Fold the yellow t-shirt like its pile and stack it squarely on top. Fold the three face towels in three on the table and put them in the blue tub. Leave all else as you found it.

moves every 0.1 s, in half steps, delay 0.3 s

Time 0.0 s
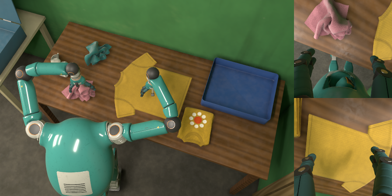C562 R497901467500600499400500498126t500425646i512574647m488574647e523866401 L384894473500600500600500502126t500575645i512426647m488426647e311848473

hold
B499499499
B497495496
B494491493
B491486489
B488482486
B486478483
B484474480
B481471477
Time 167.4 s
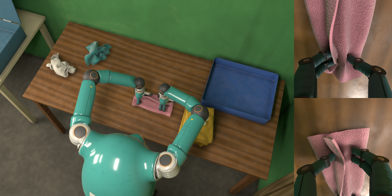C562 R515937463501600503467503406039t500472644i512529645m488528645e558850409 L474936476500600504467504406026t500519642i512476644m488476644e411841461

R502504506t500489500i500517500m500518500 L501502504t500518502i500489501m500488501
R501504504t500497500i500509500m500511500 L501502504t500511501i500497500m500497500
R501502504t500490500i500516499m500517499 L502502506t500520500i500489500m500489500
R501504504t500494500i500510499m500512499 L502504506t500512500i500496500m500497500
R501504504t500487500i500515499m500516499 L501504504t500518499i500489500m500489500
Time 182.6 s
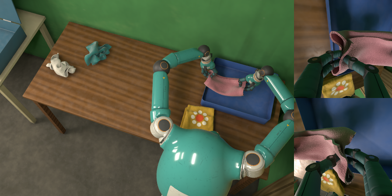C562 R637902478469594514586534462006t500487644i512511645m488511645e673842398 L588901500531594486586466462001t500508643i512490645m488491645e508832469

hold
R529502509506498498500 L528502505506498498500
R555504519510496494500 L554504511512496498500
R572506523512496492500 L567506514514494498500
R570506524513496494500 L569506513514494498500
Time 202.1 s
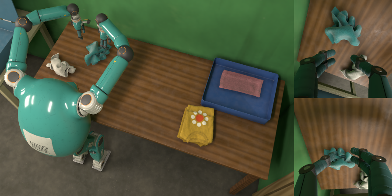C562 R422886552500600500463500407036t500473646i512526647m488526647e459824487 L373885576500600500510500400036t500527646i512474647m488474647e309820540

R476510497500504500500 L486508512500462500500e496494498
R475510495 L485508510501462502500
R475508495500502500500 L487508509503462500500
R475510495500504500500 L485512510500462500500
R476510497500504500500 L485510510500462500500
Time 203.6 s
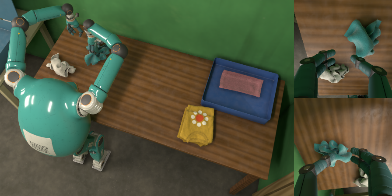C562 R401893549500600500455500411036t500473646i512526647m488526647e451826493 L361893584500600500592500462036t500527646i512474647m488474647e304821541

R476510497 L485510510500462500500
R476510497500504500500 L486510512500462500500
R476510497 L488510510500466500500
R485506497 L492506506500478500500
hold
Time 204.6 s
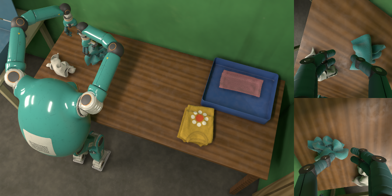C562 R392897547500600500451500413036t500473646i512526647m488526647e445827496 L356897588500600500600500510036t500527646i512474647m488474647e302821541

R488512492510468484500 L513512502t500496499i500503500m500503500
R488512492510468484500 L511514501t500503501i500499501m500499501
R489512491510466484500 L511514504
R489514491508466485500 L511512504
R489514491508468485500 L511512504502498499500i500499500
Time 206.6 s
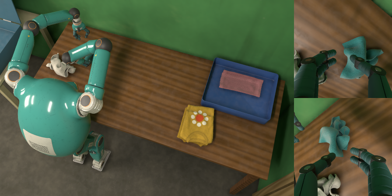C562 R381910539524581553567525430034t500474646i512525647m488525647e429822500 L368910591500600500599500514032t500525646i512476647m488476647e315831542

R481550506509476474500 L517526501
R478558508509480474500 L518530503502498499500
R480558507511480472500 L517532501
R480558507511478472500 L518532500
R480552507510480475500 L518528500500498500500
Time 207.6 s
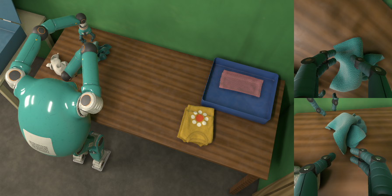C562 R373931541526561574594500467034t500474646i512525647m488525647e405837504 L375922592500600500599500517032t500525646i512476647m488476647e325842542

hold
R500506506 L500510500
R500514518 L500528503
R501520528 L498544504
R502520533 L498548504
R503516531e497508500 L500542503
R506510529 L500534500
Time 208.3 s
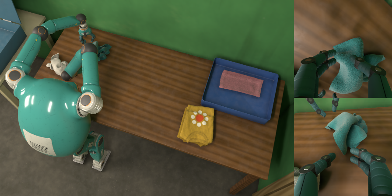C562 R373932542526562574594500466034t500474646i512525647m488525647e405838505 L375925592500600500599500517032t500525646i512476647m488476647e325844542

R509506529 L502530499
R511506528 L503530497
R508504522 L503524497
hold
hold
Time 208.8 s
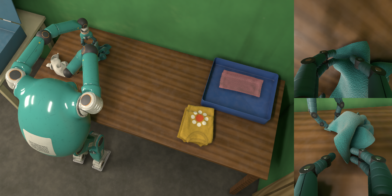C562 R374936551526562574594500466034t500474646i512525647m488525647e405841505 L375935592500600500599500517032t500525646i512476647m488476647e328851541

hold
hold
R503500500t500503500i500497500m500497500 L499494498500494500500
Rt500505499i500496499m500496499 L497480503500488500500
R506498500t500504500i500497500m500497500 L495480510500476500500t500501500
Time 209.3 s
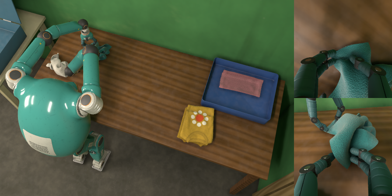C562 R375937553526562574594500466034t500474646i512525647m488525647e406842505 L375937592500600500599500517031t500524645i512476647m488476646e329853540

R504498499t500505500i500495500m500495500 L493488516500468500500
R504500499t500504500 L491496521500464500500
R504500499t500505500i500492500m500492500 L491498521500462500500
R506500498t500505500i500495500m500495500 L490498519500462500500
Rt500505500i500495500m500495500 L490498519500464500500
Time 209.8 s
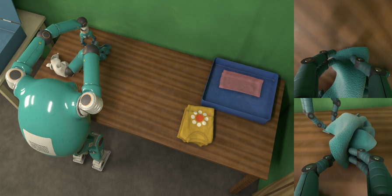C562 R376936553526562574594500466022t500480645i512520647m488520647e407841505 L374934595500600500592500539032t500525645i512476647m488476647e329852540

R504500499t500505500i500495500m500495500 L496508511500476500500
Rt500505500i500495500m500495500 L501518502500490500500
Rt500505500i500495500m500495500 L503524495500496500500
Rt500505500i500495500m500495500 L503520497500496500500
Rt500505500i500495500m500495500 L502514499
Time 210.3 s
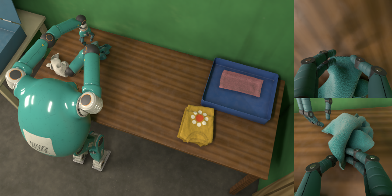C562 R377936553526562574594500466009t500486645i512513647m488513647e408841505 L372935599500600500580500560032t500525645i512476647m488476647e332856539

Rt500505500i500495500m500495500
Rt500505500i500494500m500494500 L502506499
Rt500506499i500493499m500493499
Rt500502499i500492499m500492499
Rt500513494i500489495m500489495
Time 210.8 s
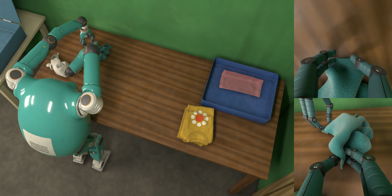C562 R377936553526562574594500466000t500491646i512508648m488508648e408841505 L372937598500600500578500562032t500525645i512476647m488476647e334859538

Rt500523488i500482491m500482491
Rt500530483i500478488m500478488
Rm500478488
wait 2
R502494493491498502500
R505486485483498504500
R509482482478498505500
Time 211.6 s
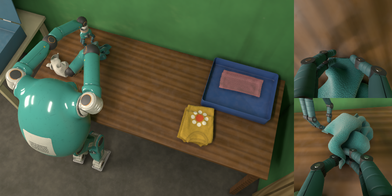C562 R377936553526562574594500466000t500492647i512505648m488505648e408841505 L372938598500600500578500562032t500525645i512476647m488476647e334860537

R507484484478498505500
R507484484478498505500
R507486484478498505500
R504492489
R500496497
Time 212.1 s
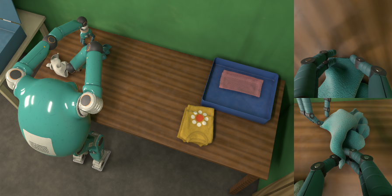C562 R379933548522574564595499468000t500492647i512505648m488505648e414834505 L372938598500600500578500562032t500525645i512476647m488476647e334859537

hold
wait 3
R501502502
hold
R503502500
hold
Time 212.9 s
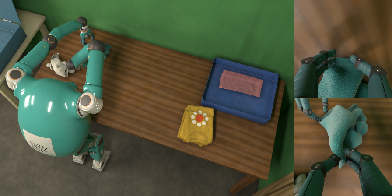C562 R379931546521578559595498469000t500492647i512505648m488505648e418831504 L372938598500600500578500562032t500525645i512476647m488476646e334859537

R501500502 Lm500499500
hold
R502496496494496500500e503486497
R508492488484490500500
R513488484477484498500
R513486481476482499500
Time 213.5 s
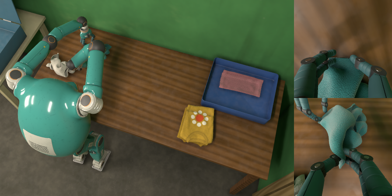C562 R380932546520579558595498469000t500492647i512505648m488505648e418830504 L372938598500600500578500562032t500525645i512476647m488476646e334859538

R513486481476482499500 Lm500500501
R513486481476484499500
R513486481476484499500
R513488481474484501500e519476489 Lm500500501
R513488481475484498500e518480490
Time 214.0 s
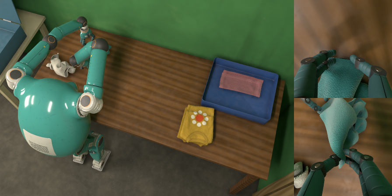C562 R382929542514588546598493483000t500493647i512505648m488505648e424823502 L372938598500600500578500562032t500525645i512476647m488476646e334859538

R511486482476482499500e522490492
R510490487482486500500e520494493
R505494493490494501500
Lm500500501
hold
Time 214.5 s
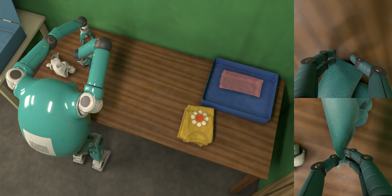C562 R385925536509596527600491500000t500493647i512505648m488505648e430818499 L372938598500600500578500562032t500525645i512476647m488476647e334859538

hold
R501502502 L500496500
R500502503 L500484497503504500500
R498502507 L500476497503506500500
L502472496500506500500m500501499
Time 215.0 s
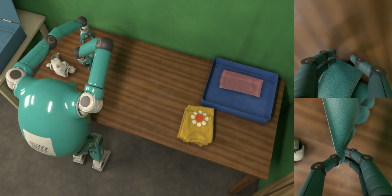C562 R386924536508597523600491503000t500493647i512505648m488505648e432818498 L373937598500600500578500562033t500525645i512476647m488476647e334859538

R498504504 L504480486500516500500
L509484479500528500500e482464507
L508488475500532500500e484466506
L509488474500532500500e485470505
R500502500 L508486475499532498500
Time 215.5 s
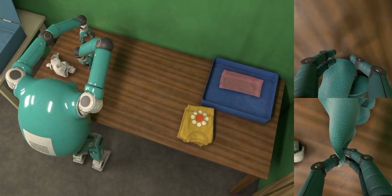C562 R386925537508597523600491503000t500493647i512505648m488505648e431819499 L373932596500600501583500556032t500525645i512476647m488476647e329852540

L508488475497532500500
L504492486498520501500
L502498493
hold
R498500501
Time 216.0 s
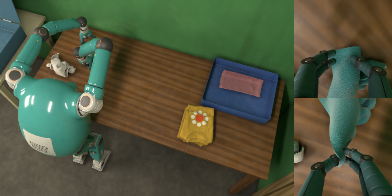C562 R386926537508597523600491503000t500493647i512505648m488505648e431819499 L375929590500600500596500530032t500525645i512476647m488476647e325844542

L500502500500498500500
L498506491500490500500
L494510481500480500500
L493510477500474500500
L493512477500474500500
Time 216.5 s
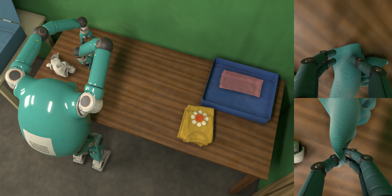C562 R385925537508597523600491503000t500493647i512505648m488505648e431819499 L376928589500600500596500527032t500525645i512476647m488476647e325843542

L497520484500484500500
L498530494500494500500
L500536497500498500500
L500536497500498500500
L500522497
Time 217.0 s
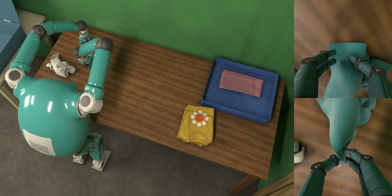C562 R385925537508597523600491503000t500493647i512505648m488505648e431819499 L374932584500600500589500545032t500525645i512476647m488476647e322841542

hold
Lt500501501
hold
R501500502
L496510498500500497500
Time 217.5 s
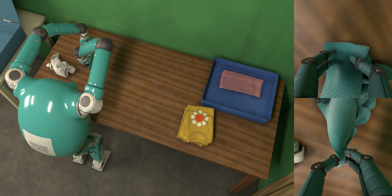C562 R385925537508597523600491503000t500493647i512505648m488505648e431819499 L375937584501600501589499546031t500524645i512476647m488476647e323845542

L496508498505500488500t500501502
L496506498510500481500t500502502
L496504498512500477500m500499500
R497500500 L493502498509500479500
R494500500 L489504496
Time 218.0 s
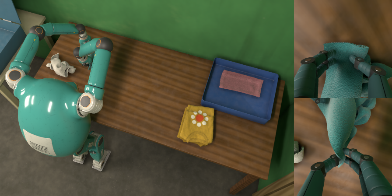C562 R386926537508597523600491503000t500493647i512505648m488505648e431819499 L375937583507600504588492546031t500524645i512476647m488476646e320843543

R490500498 L482504494502502496500
R489500499 L479504494t500500499m500498501
R487500498 L478504493500500500500t500499499i500497501m500497501
R487500498 L478504493i500496501
R490500498 L482506494497500505500
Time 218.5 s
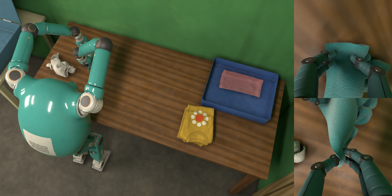C562 R384926537508597523600491503000t500493647i512505648m488505648e430819499 L372936582519598510587479545031t500526647i512478646m488478646e308839544

L490508498492500515500i500495501m500496502
L500510500488500523500
L503512500488500526500m500495502
L503512500488500520500i500495502
L499510498492500512500
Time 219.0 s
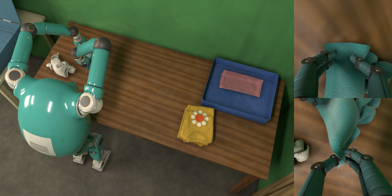C562 R382925536508597523600491503000t500493647i512505648m488505648e428819500 L369937582512599507588486546030t500525646i512478646m488478646e308838544

hold
Lm500496501
hold
L497510497t500498499i500502499m500502499
L499510498t500492498i500507498m500507498
Lt500486495i500512496m500513496
L502508499t500479492i500517494m500518494
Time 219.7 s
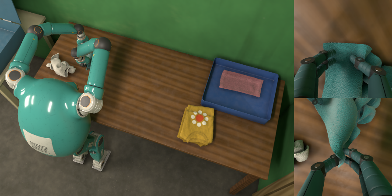C562 R382926536508597523600491503000t500493647i512505648m488505648e428819500 L369937582501600500588499547033t500525645i512475647m488475647e317842543

L503506500t500480492i500516495m500517495
L504504502t500486495i500513497m500513496
L504500502t500489496i500510497m500510497
L504502502i500511497m500510497
L504502502t500488495i500512496m500511497
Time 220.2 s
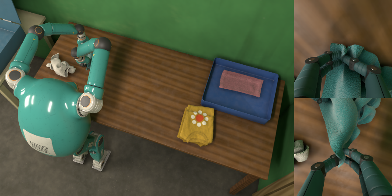C562 R382926536508597523600491503000t500493647i512505648m488505648e428819500 L370938582500600500588500547001t500508640i512489643m488490643e318843543

L504502502t500487494i500513496m500512496
L505502503i500513495
Lt500486493i500514495m500512495
L504504502t500485493
Lm500513495
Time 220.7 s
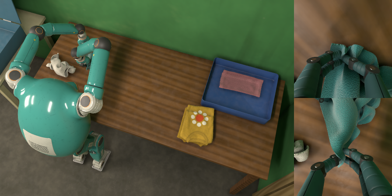C562 R382925536508597523600491503000t500493647i512505648m488505648e428819500 L371938582500600500589500547000t500508641i512489644m488491644e319844543

Li500515494
Lt500484492m500514494
hold
hold
Li500516493
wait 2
R504494502497496500500 L500488497
R510486502493492501500 L499470496
R514482504490490501500 L497460497
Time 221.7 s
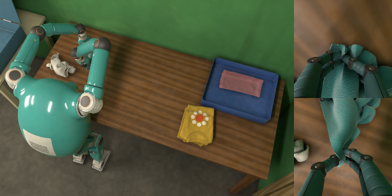C562 R382926536508597523600491503000t500493647i512505648m488505648e428819500 L371938583500600500588500547000t500508642i512489645m488492645e320844543

R515482503490488501500 L497458497e490464498
R518478503490484501500 L491456492500494500500e487456498
R524472503490480501500 L482448489500486500500
R527470504492476499500 L478446487500482500500
R527470504492474499500 L480446486500482500500
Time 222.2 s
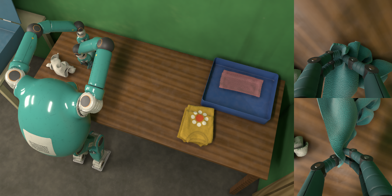C562 R385922537506598517599492512000t500493647i512505648m488505648e433819498 L371929582500600500588500547000t500508642i512489645m488492645e318838543

R527470504492474499500 L480446486500484500500
R524472503492478499500 L480450486498484501500m500514494
R514484501494486500500 L487470490498490501500
Lt500483491i500516493
hold
